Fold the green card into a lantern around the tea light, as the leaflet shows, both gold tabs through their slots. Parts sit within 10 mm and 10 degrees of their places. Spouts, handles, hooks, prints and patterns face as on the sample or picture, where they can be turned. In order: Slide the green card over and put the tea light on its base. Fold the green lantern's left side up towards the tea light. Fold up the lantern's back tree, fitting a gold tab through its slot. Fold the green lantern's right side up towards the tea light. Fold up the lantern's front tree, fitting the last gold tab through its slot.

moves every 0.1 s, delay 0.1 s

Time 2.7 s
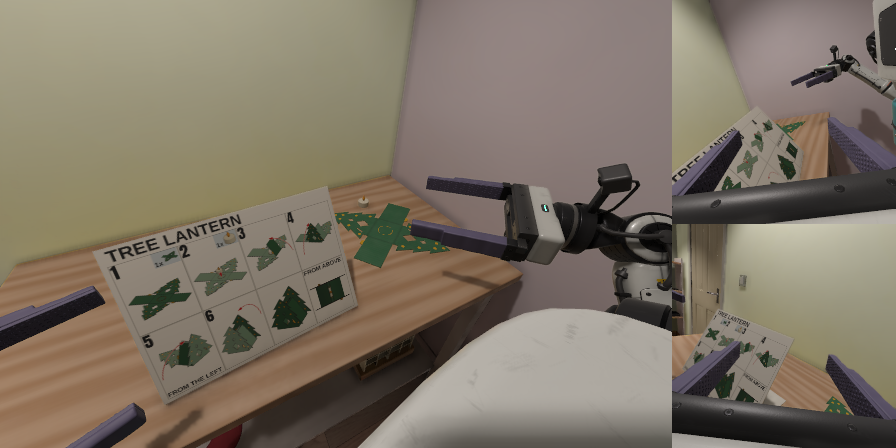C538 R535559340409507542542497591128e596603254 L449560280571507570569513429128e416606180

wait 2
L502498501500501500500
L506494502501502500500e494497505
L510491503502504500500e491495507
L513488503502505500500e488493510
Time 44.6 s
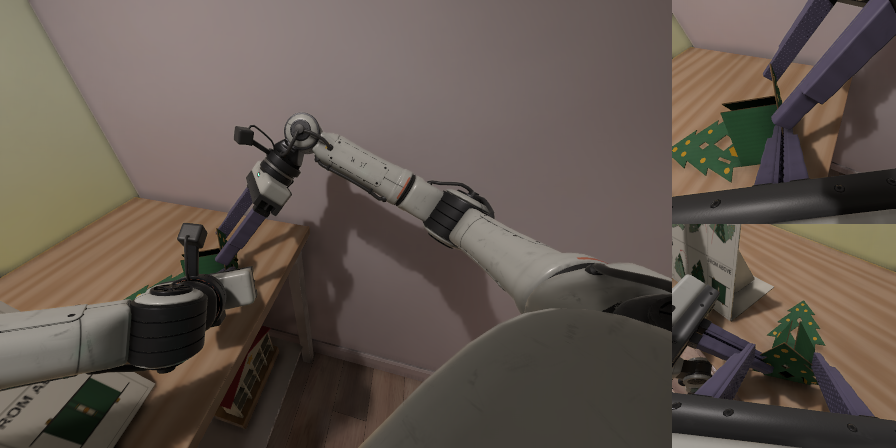C538 R444586340438570464462513592084e550565336 L446599335480562576597500526002e404525245

hold
L500500500500500500506
hold
hold
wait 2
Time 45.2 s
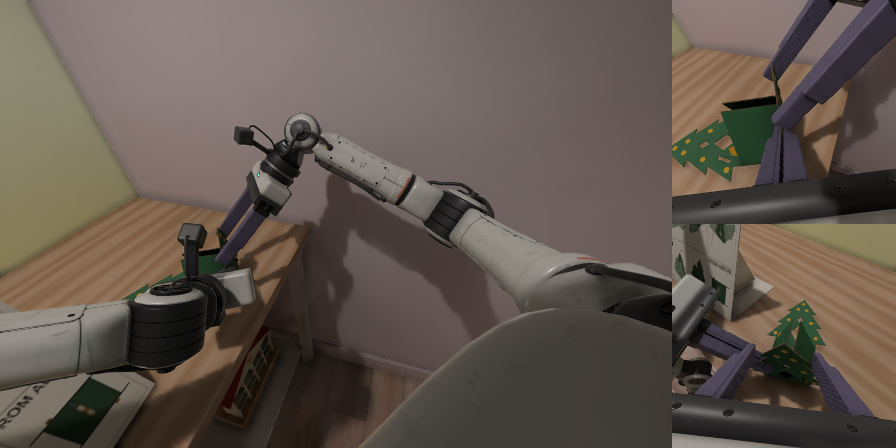C538 R444586340438570464462513592084e550565336 L446599335480562576597500526002e404525245

hold
R500495501
R499490501
R498486501502501498500
R496484500505503495500
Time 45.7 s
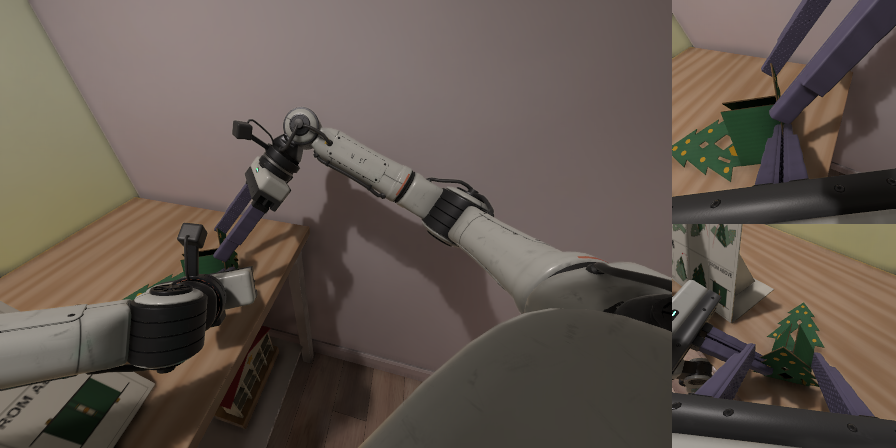C538 R443583340438571465463512592084e549563337 L446599335480562576597500526002e404525245

R488489497510506491500
R478495495512507489500
R465498492510506491500
R455500489507504494516
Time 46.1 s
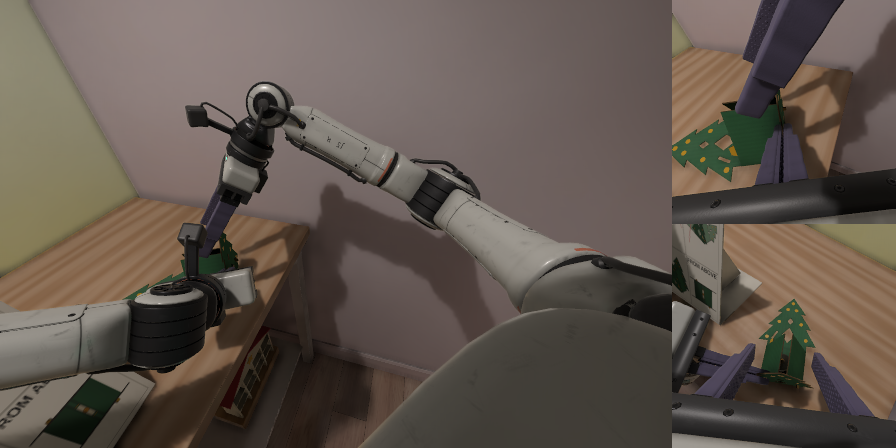C538 R433579338447583482472503596084e537554338 L446599335480562576597500526002e404525245

R449500487504502497500
R447501486
R448507487 L500499501499500501500
R452515488 L501499501498500502500
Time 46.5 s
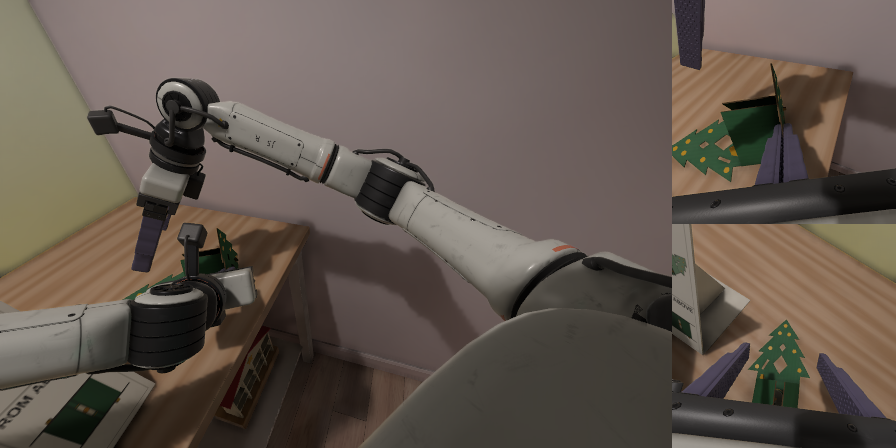C538 R411581332449585486474500597100e515549331 L446599335479562575597501526002e405524245

R462529490 L502500501499500503500
R473542493 L502500500500500504500
R484548497
R493546499 L501500500499501501500
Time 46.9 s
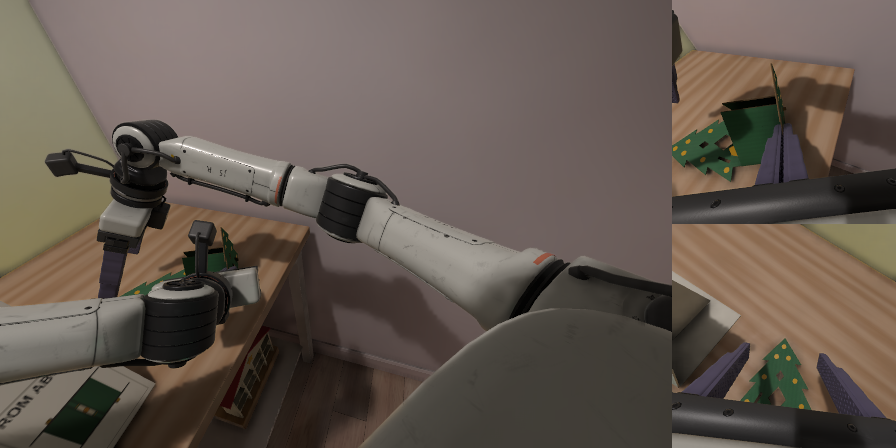C538 R398597329449585486474500597100e505554323 L447599335476562575596505526002e407524246

R498537500
R500525500
R500515500
R500509500
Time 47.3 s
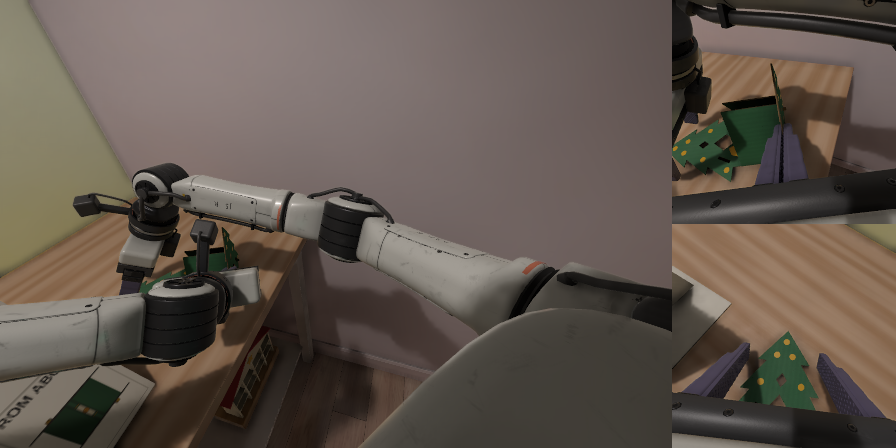C538 R397609329449585486474500597100e505560322 L447599335477563574597506525002e407523246

R500506500
R500503500500500500474
hold
hold
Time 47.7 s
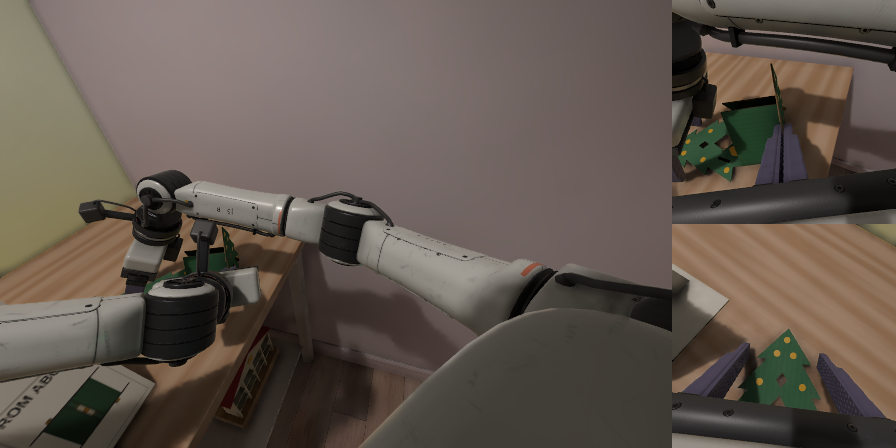C538 R397611329449585486474500597100e505560322 L447599335477563574597506525002e407523246

hold
hold
hold
hold
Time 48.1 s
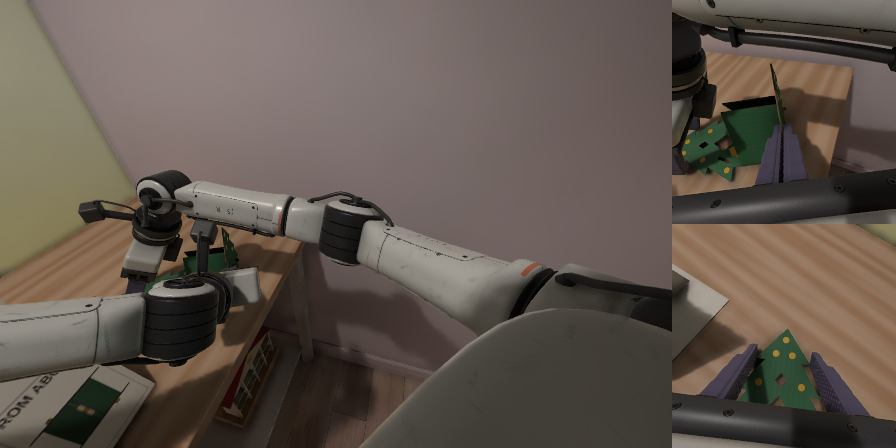C538 R397611329449585486474500597078e505560322 L447599335477563574597505525002e407523246

hold
R501497500
R501493500
R503488500500500498500 L499500500501500500500
R505484501 L499500500501500498500
R507481501500500497500 L498500500502500497500
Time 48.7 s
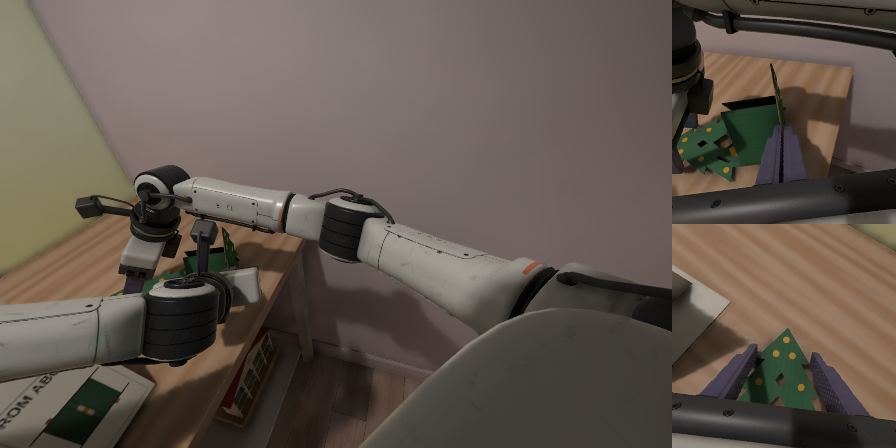C538 R398607329450585487474500597078e505558323 L447599335477563575597505526002e406524246

R511479503501501496500 L498500500502500497500
R515478504 L498500499501500498500
R519478505 L498500500501500498500
R522479506
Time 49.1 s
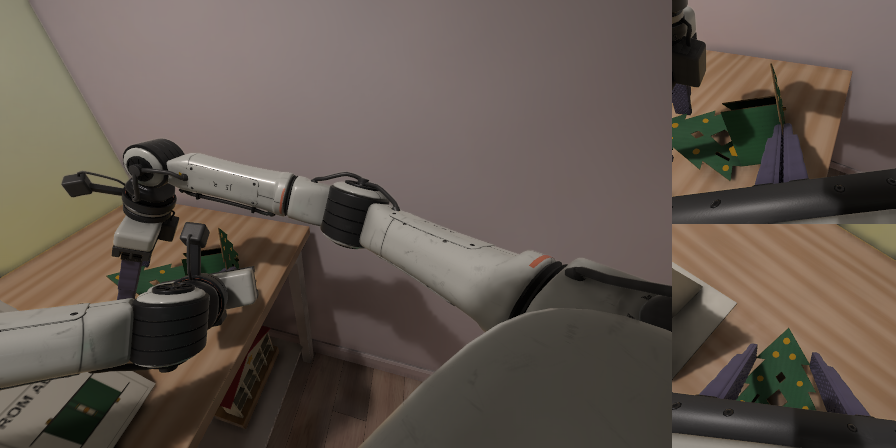C538 R403597330452587488475499597078e509553327 L447599334480562576597500525002e404525244

R524481506
R523486506
R521491505e517502508
R517495504499499500500e515504506
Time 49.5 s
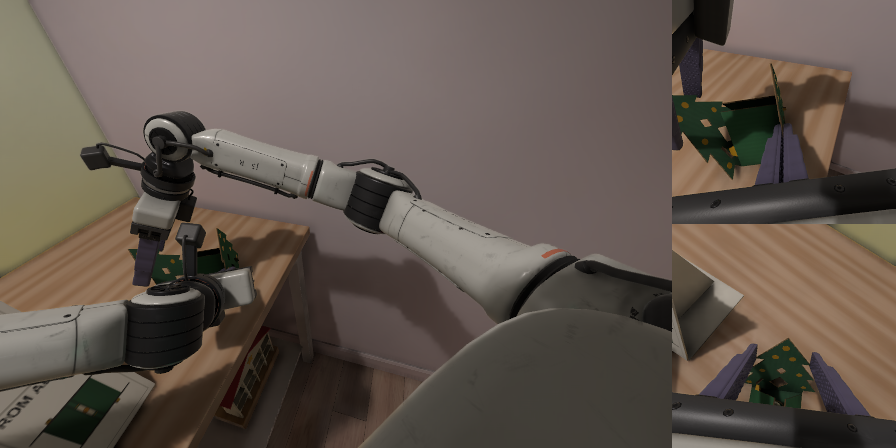C538 R413590333452587488475499597078e518553332 L446599335480562576597499525002e404525244

R514497503e512502505
R513498503e510501504
R512499503e510503503 L500499500
R511499502
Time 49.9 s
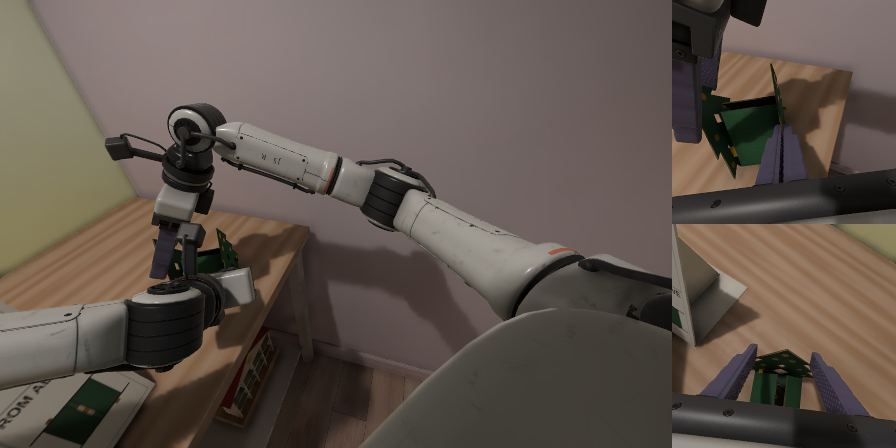C538 R419588334452587488474500597078e522554333 L446599335480562576597499526002e404525244

R509500502
R506500501500500500500
R504501501
R502501501
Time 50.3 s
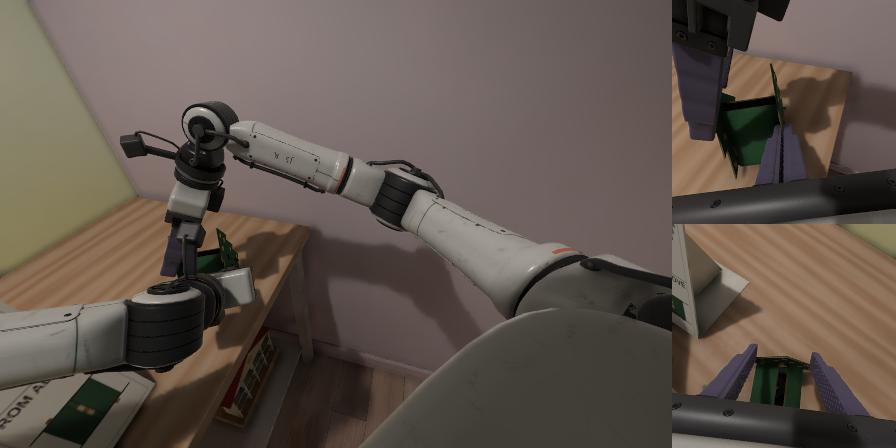C538 R423588335451586488475499597078e526555335 L447599335481562576597499525002e404525244

hold
hold
R501501500500499499521 L498499500500499501520
hold
hold
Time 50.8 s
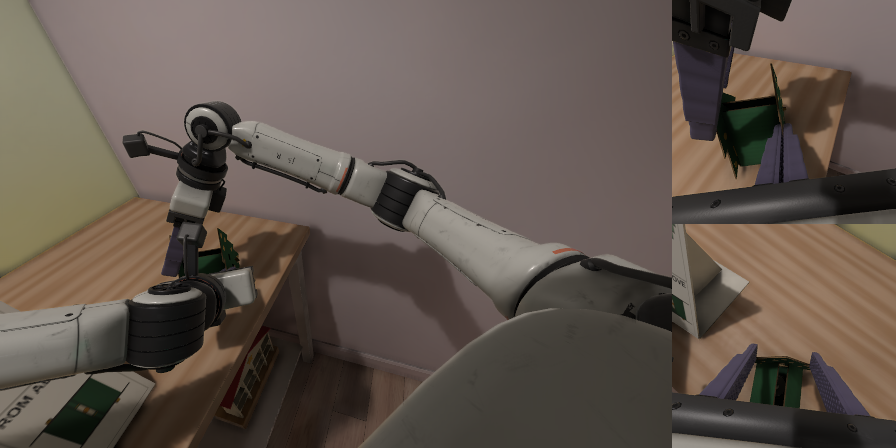C538 R423588335451586487474500597080e526555335 L447599335480562576597500526005e404525244

R500500500500500500500
hold
hold
R500497500 L501499498
R500492500 L502496494e499494498
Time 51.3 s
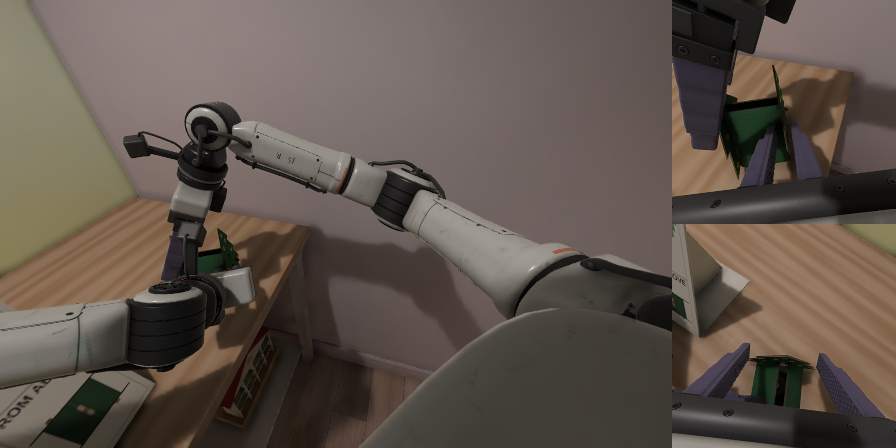C538 R424588335452587487474500597099e526555335 L446598335479562576597500526022e404525244

R501484500 L503490488e498489495
R502474500 L505484480e495486491
R507468502499500502500 L507478473500500500540e494482488
R516466504499500505500 L509473467500500500540e495478486
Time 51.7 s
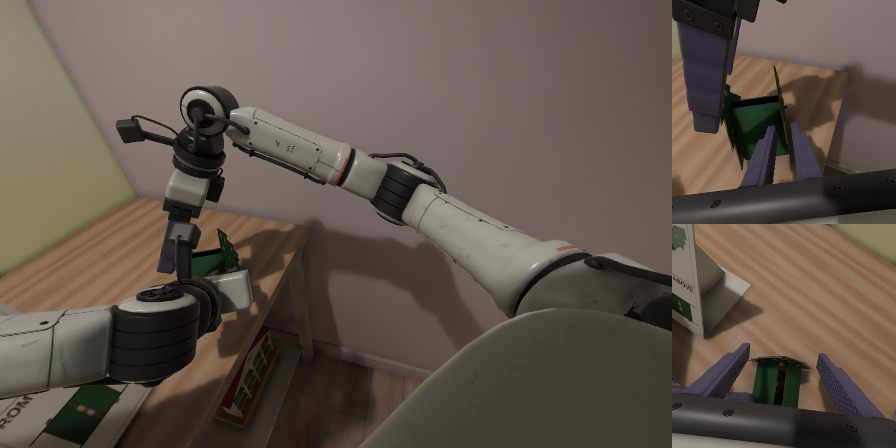C538 R424579336451586487474500597099e527550336 L448593327480562576597500526022e403518241

R528472508498500508500 L509473466500500500540e496479486
R539481511497500511500 L508476470499500500540e497481487
R546491512496500513500 L506482478499500500540e499485490
R550497513496500514500 L504489486500500500529
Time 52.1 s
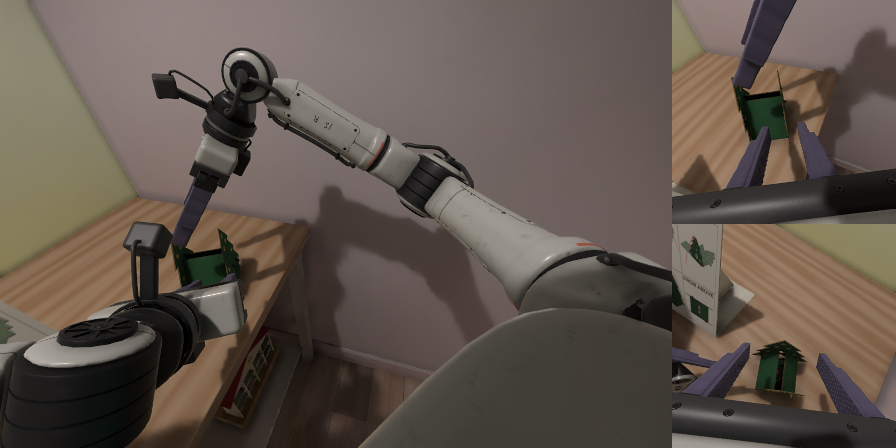C538 R438568340439578485475499597099e547554339 L452582314480562576597500526062e401510235

R548499513496499513500 L502494493
R542500510496499511500
R531501508497500508500
R519501505499500505500
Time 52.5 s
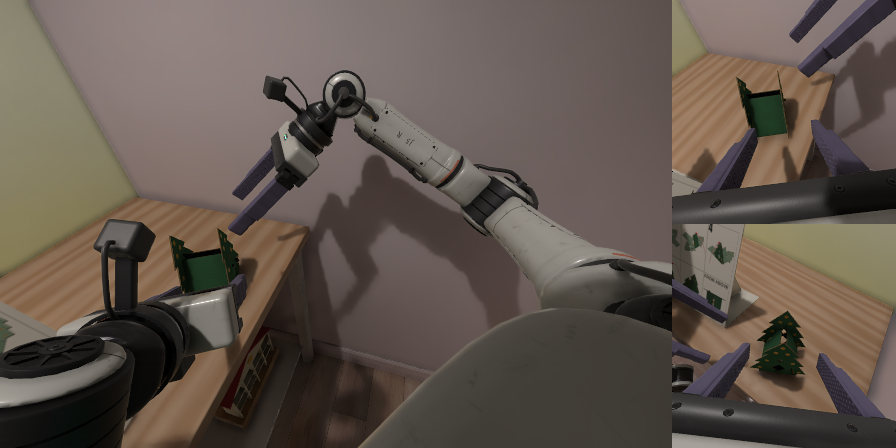C538 R457568344427566481475500597099e568560336 L453579311480562576597499525080e401509234

R510500503
hold
R500501500499500500500
hold
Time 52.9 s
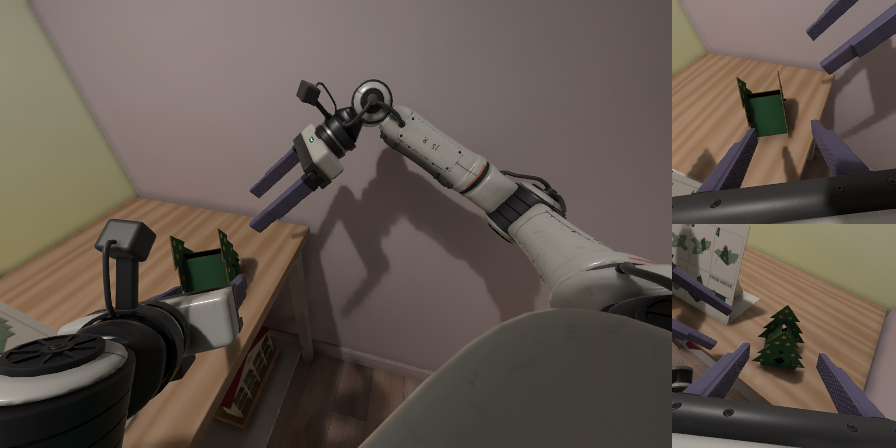C538 R462568346424562480475499597099e575561333 L453579311480562576597499526080e401509234

hold
hold
hold
hold
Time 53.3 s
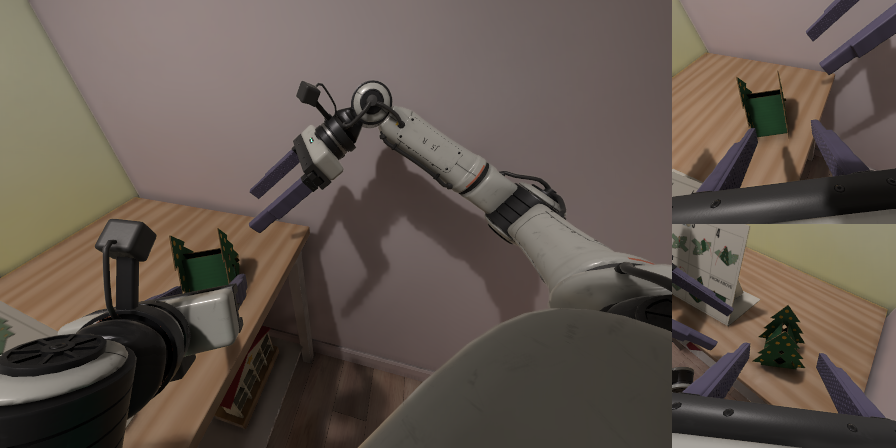C538 R462568346424562480475500597099e575561333 L453579311480562576597499526080e401509234

hold
hold
hold
hold
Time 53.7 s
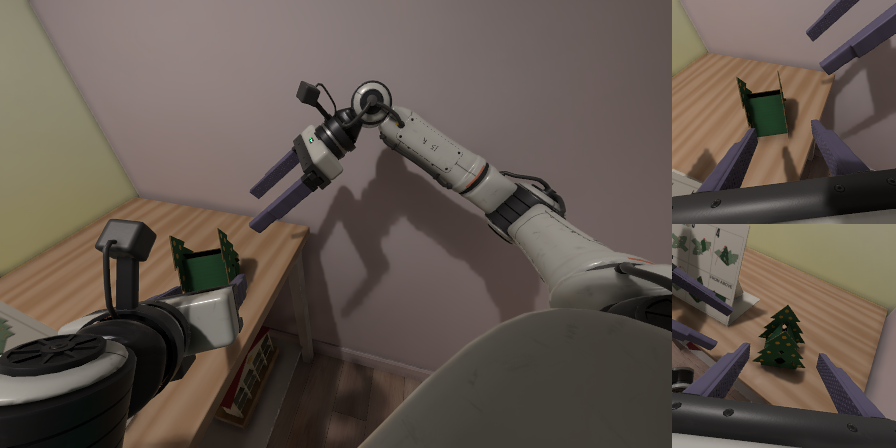C538 R462568346424562480475500597099e575561333 L453579311480562576597499526080e401509234

done
